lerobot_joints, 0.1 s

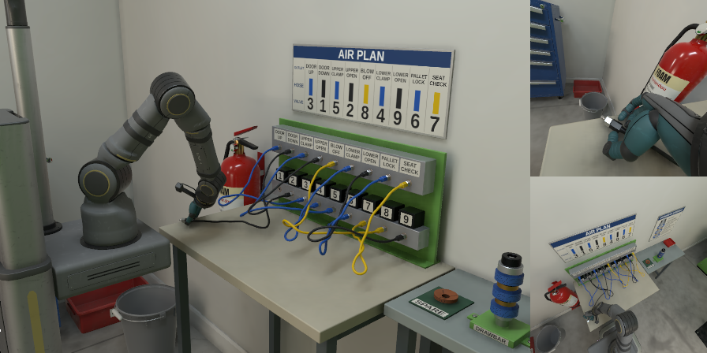R joints 44 35 41 132 50 28 -92, 344 124 850, -37 29 -88, 67 74 -3, 13, tips 14 21 90, 14 58 92, 5 37 62. Torso joints 554. Base. Camera -356 -1190 1426, 58 77 -28, 80 -60 0
{"j1.pos": 44.0, "j2.pos": 35.2, "j3.pos": 41.2, "j4.pos": 132.2, "j5.pos": 49.7, "j6.pos": 28.3, "j7.pos": -92.2, "grip.pos": 16, "thumb_x.pos": 14.1, "thumb_y.pos": 21.3, "thumb_z.pos": 90.4, "index_x.pos": 14.1, "index_y.pos": 57.5, "index_z.pos": 91.9, "middle_x.pos": 5.3, "middle_y.pos": 36.7, "middle_z.pos": 62.4, "t1.pos": 553.5, "forward.pos": 0.0, "left.pos": 0.0, "turn_left.pos": 0.0}

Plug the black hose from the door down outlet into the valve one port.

{"j1.pos": 43.9, "j2.pos": 35.6, "j3.pos": 41.1, "j4.pos": 132.0, "j5.pos": 49.6, "j6.pos": 28.1, "j7.pos": -92.3, "grip.pos": 16, "thumb_x.pos": 14.3, "thumb_y.pos": 21.3, "thumb_z.pos": 90.4, "index_x.pos": 13.8, "index_y.pos": 57.5, "index_z.pos": 91.6, "middle_x.pos": 5.3, "middle_y.pos": 36.7, "middle_z.pos": 62.5, "t1.pos": 553.5, "forward.pos": 0.0, "left.pos": 0.0, "turn_left.pos": 0.0}
